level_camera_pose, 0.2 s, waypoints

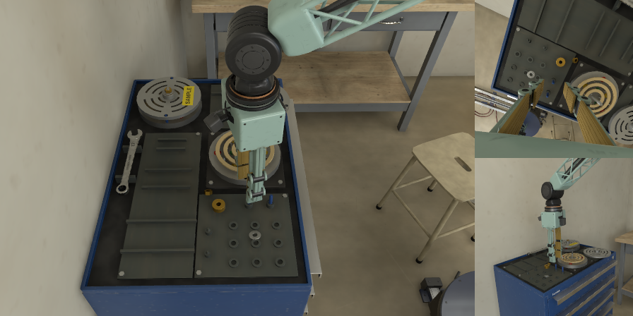R 27 672 538, 0 100 1, -28 -1 96, 56. Camera 763, 0 74 67, 100 0 0
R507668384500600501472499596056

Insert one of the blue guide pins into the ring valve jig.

R507672384500600500472500596016
